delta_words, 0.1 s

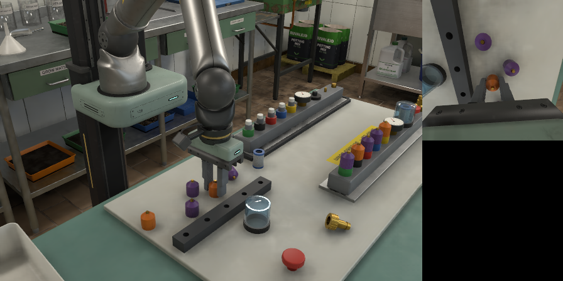R 7 510 727, 0 100 0, -75 1 66, 26. Camera 542, 0 48 88, 100 0 0

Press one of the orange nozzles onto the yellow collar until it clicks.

R right 0 close 26
